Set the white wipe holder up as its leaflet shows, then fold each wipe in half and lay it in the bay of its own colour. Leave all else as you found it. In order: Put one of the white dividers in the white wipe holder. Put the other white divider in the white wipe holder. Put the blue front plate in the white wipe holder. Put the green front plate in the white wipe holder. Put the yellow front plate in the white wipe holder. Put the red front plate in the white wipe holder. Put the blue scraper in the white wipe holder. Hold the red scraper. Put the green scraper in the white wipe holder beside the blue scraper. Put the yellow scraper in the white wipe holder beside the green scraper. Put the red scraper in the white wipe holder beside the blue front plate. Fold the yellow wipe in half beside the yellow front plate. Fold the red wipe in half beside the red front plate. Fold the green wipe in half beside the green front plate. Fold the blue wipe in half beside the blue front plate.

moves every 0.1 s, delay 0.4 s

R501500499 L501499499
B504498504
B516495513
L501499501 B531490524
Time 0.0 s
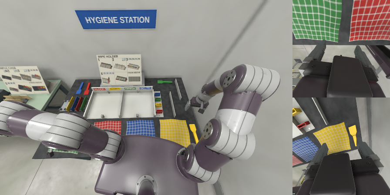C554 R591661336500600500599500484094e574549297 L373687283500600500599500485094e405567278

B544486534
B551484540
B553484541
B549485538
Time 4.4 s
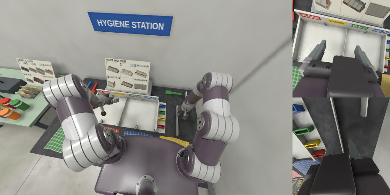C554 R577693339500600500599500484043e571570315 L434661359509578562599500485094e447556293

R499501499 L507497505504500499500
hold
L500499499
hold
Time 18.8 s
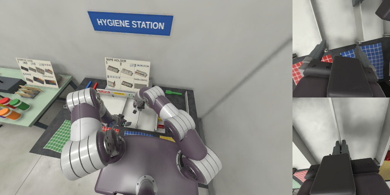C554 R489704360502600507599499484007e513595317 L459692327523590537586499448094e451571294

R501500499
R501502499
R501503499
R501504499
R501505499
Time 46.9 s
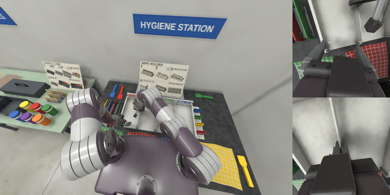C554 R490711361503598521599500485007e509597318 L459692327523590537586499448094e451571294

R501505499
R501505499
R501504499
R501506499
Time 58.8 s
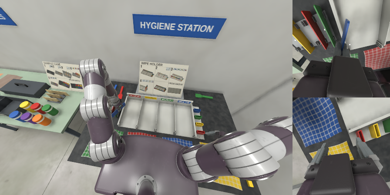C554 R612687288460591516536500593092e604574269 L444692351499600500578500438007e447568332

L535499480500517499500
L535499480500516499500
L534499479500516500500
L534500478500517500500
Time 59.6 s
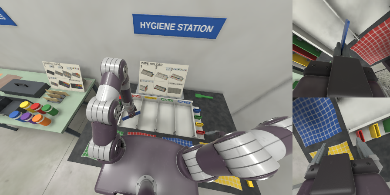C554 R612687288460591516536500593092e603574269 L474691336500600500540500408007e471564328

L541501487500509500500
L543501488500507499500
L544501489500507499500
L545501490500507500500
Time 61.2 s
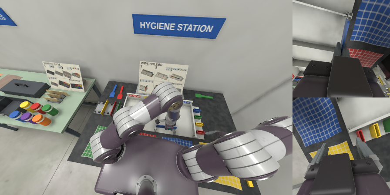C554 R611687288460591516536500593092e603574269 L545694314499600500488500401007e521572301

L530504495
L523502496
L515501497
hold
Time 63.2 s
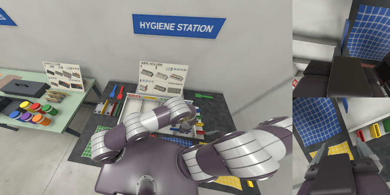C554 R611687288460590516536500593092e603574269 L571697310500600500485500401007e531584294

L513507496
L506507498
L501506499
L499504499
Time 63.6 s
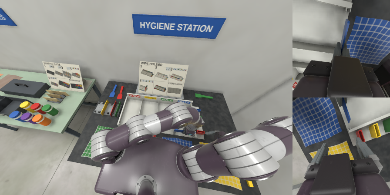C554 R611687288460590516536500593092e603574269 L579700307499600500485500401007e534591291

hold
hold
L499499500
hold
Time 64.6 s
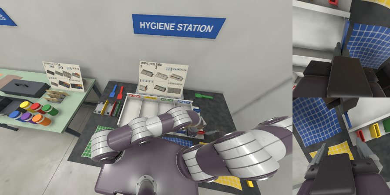C554 R611687288460590516536500593092e603574269 L583703307500600500485500401007e536597291

L499503500
L499503499
L499504499
L499503500
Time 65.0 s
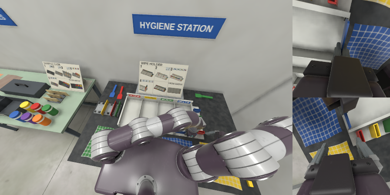C554 R611687288460590516536500593092e603574269 L583705306500600500485500401007e536598291

L499503500
L499503500
L499502499
hold
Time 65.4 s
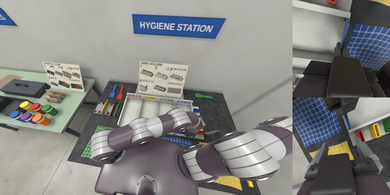C554 R611687288460590516536500593092e603574269 L583707306500600500485500401007e536600291

hold
L499499500
hold
hold
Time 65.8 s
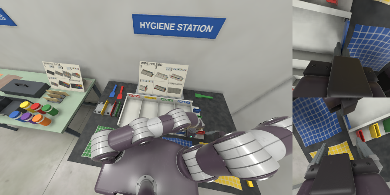C554 R611687288460590516536500593092e603574269 L583708307500600500485500401007e536601291

L499501499
L499504499
L499505500
L499505500
L498505500
L498505499
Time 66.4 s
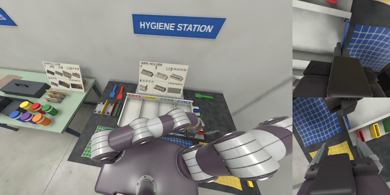C554 R611687288460590516536500593092e603574269 L583709306500600500485500401007e536602291

L499505499
L499505499
L499505500
L499505500
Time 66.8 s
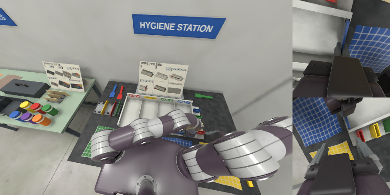C554 R611687288460590516536500593092e603574269 L583712307500600500485500401007e537604291

L499504500
L499504499
L499505499
L499507499
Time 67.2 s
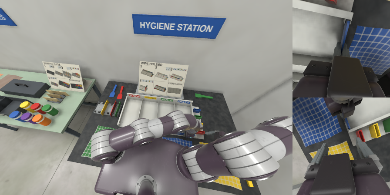C554 R611687288460590516536500593092e603573269 L583714307500600500485500401007e537606291

hold
L499499500
hold
hold
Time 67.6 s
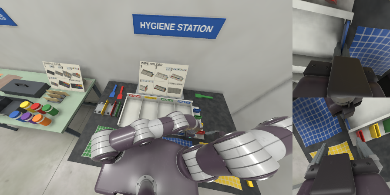C554 R611687288460590516536500593092e603574269 L584715307500600500485500401007e538608291

hold
hold
hold
L499500499500500500508
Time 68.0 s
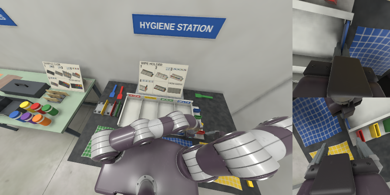C554 R611687288460590516536500593092e603574269 L583715307500600500485500401007e537607291

hold
L499499499500500500511
L498498499
L499493500500500500506
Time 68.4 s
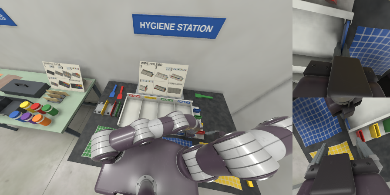C554 R611687288460590516536500593092e603573269 L583715307500600500485500401007e537607291

L499486500
L499477500
L497471499
L492470501500499500500
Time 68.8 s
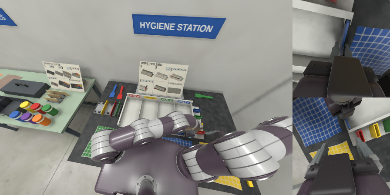C554 R611687288460590516536500593092e603574269 L583715306500600500485500401019e537607291

L483476503500498500500
L472483506499497500500
L462490508499496500500
L455494510500496501500
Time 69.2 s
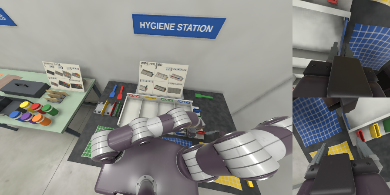C554 R611687288460590516536500593092e603574269 L583705307500600500485500401025e536599291

L453495510500496501500
L453495510500495501500
L454496510500495501500
L454496510500496501500
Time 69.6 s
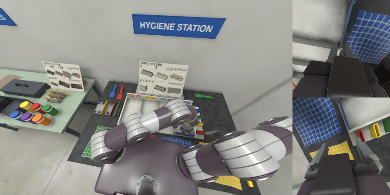C554 R611687288460590516536500593092e603574269 L571699309501600500490500401025e532586293

L454495510500496501500
L453495510500495501500
L453496510500495501500
L453496510500495500500
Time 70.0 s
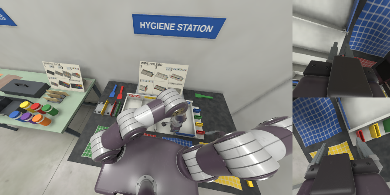C554 R611687288460590516536500593092e603574269 L554697313500600500496500400025e525577298

L454496510500495500500
L454496510500495501500
L454496509500495501500
L453496509500496501500
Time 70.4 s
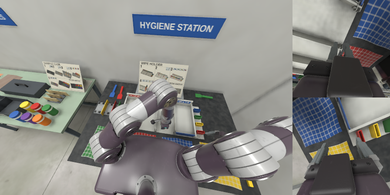C554 R611687288460590516536500593092e603574269 L533695318500600500503500400025e517571305

L453496510500496501500
L454496510500495500500
L455495510499495500500
Re499500500 L457495511499494500500e467495519
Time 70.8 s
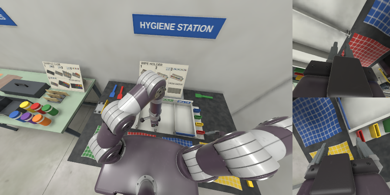C554 R611687288460590516536500593092e603574269 L514693322500600500510500400025e507567312

Re498500500 L460496513500493500500e467496517
L464497515500490501500
L469499517500487501500
L472501518501485501500
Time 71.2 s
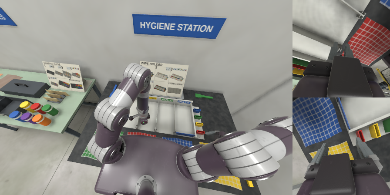C554 R611687288460590516536500593092e603574269 L495692325500600499516499401025e494565320

L473502518501483500500
L474502518500483500500
L475502517500483500500e476503505
L475502518500483500500e476503503
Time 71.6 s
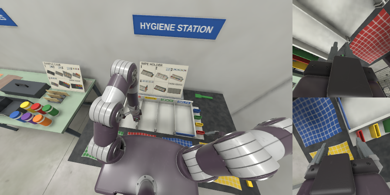C554 R612688288460590516536500593092e603575269 L481693331500600499532499405025e481565326

Re501500501 L474502518500483500500
L473501518501483500500
L473502517501483500500
L474503517500483500500
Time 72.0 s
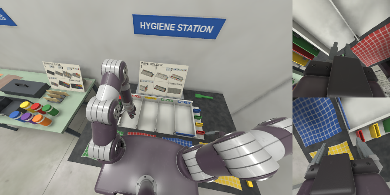C554 R612687288460590516536500593092e603575269 L471693338500600499551500414025e471566329

L474503517500484501500
L473502517500484501500
L473502516500483501500
L474501517501483500500
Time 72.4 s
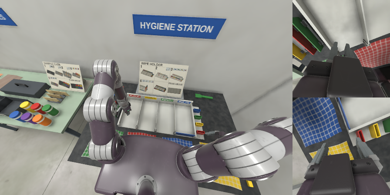C554 R612687288460590516536500593092e603574269 L459694346501600499573499431025e461568332

L474502517501484500500
L474502517500484501500
L474502517500483501500
L476503516500484501500
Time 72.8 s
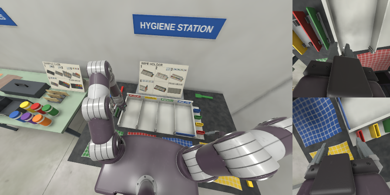C554 R612687288460590516536500593092e603574269 L448695353500600499587499451025e453570333

L479506514501487500500
L485512510501491500500
L492519506501495501500
L497523503500498501500
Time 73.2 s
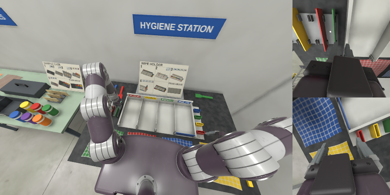C554 R612687288460590516536500593092e603574269 L437696361500600499596499473025e446574335

L499524501
L500523500
L500522499501500500500
L500519499
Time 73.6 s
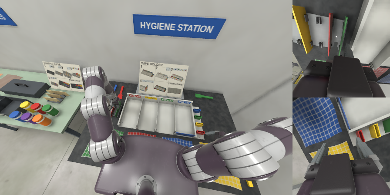C554 R612687287460590516536500593092e603574269 L432701364500600499599500484025e441580337

L499514499
L500508499
hold
L500500499
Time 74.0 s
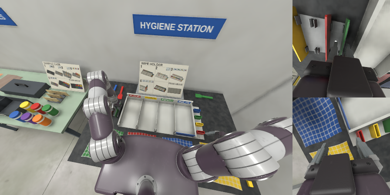C554 R612687287460590516536500593092e603574268 L432713365500600499599500485025e441589340

hold
hold
L499499500500500500487
hold
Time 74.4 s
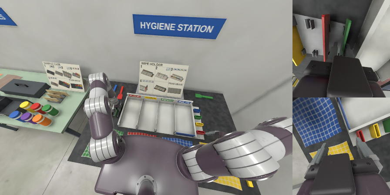C554 R612687287460590516536500593092e603574268 L432716365500600499599500485025e440593341

hold
L500499499
L500499499500500500488
hold
hold
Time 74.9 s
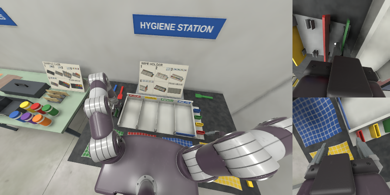C554 R612687287460590516536500593092e603574268 L432716365500600499599500485012e440593341

hold
hold
hold
hold
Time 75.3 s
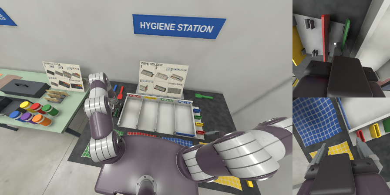C554 R612687287460590516536500593092e603574268 L432716365500600499599500485007e440593341

hold
L499496499
L499492499
L499486499
L499480499
L500473499
L501468496
L504465494500502500500
